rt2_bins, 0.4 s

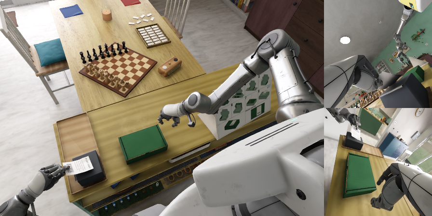R 517 -122 895, 1 1 -100, 65 76 2, 25, tips 14 22 134, 16 79 135, 7 47 80, -11 43 71. L 500 373 869, 37 -78 -50, -21 45 -87, 0, tips 18 -49 133, 17 -60 135, 7 -49 68, -11 -47 60. Base. Camera 73 176 1779, 50 -29 -82, -43 -90 6

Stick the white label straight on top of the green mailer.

0 127 128 128 128 128 128 192 128 128 128 128 128 128 128 128 128 128 128 128 127 130 161 128 128 128 255 128 128 128 128 128 128 128 128 128 128 128 128 128 128 128
